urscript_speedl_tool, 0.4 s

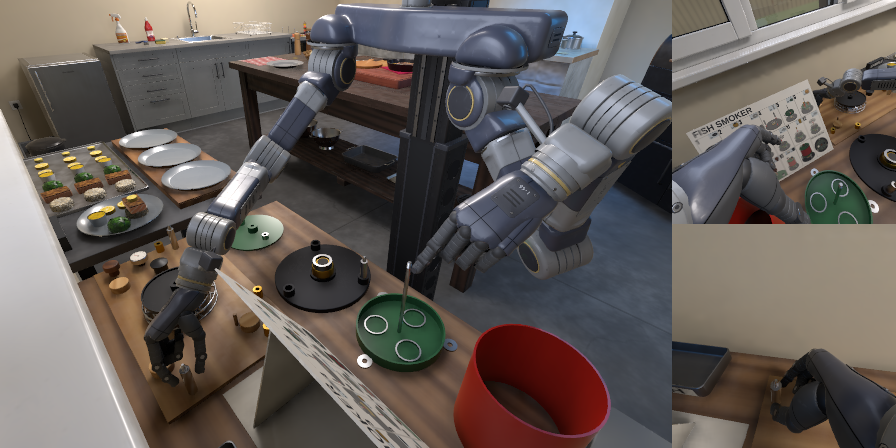R -252 531 345, 30 84 -46, -84 1 -54, 13, tips 15 27 124, 15 67 126, 6 43 74, -10 40 66, -21 39 59. L 155 300 378, -22 93 31, 82 0 58, 72, tips 15 12 123, 15 -106 124, 6 -44 75, -10 -40 66, -21 -39 60. Base. Camera 582, 0 56 83, 100 0 0

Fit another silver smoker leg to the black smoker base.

speedl(in_tool([0.001, 0.001, 0.025, 0.00, 0.00, 0.00]), a=5) # right
rq_move(246) # right
set_thumb([0.000, 0.011, 0.001]) # right
set_index([0.000, -0.014, 0.001]) # right
set_middle([0.000, 0.000, 0.000]) # right
set_ring([0.000, 0.000, 0.000]) # right
set_little([-0.003, -0.001, 0.002]) # right
speedl(in_tool([0.000, 0.000, 0.000, 0.00, 0.00, 0.00]), a=5) # left
rq_move(64) # left
set_thumb([0.000, 0.000, 0.000]) # left
set_index([0.000, 0.000, 0.000]) # left
set_middle([0.000, 0.000, 0.000]) # left
set_ring([0.000, 0.000, 0.000]) # left
set_little([0.000, 0.000, 0.000]) # left
set_base([0.000, 0.000, 0.000])
